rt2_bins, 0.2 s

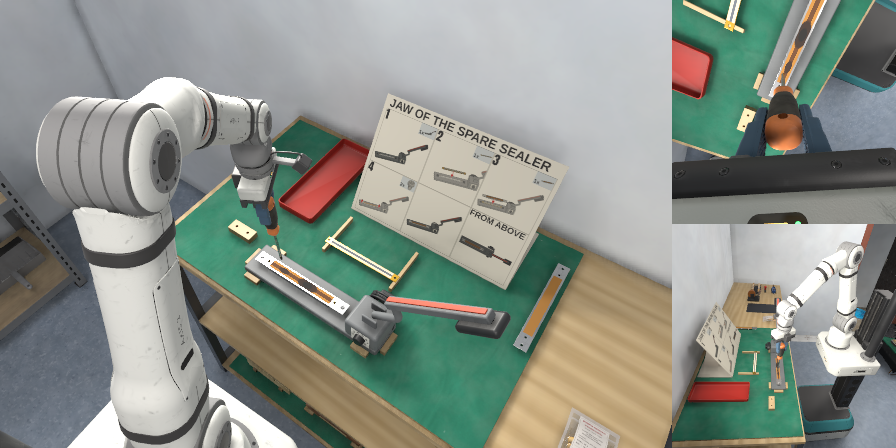R 465 185 243, 1 -1 -100, -90 -44 -1, 31. Base. Camera 31 -288 978, 51 36 -78, 55 -84 -3

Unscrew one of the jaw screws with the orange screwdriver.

0 127 112 130 129 125 42 204 128 128 128
